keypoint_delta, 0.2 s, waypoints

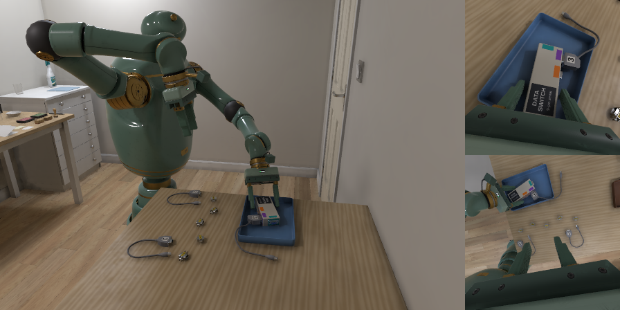R -119 252 852, 21 98 -1, -20 4 -98, 46. L 102 535 924, 8 78 -62, -99 1 -11, 70. Camera 559, 0 36 93, 100 1 0

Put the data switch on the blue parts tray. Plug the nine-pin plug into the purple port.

R500500500500500500500500500 L500500500496500499505500500
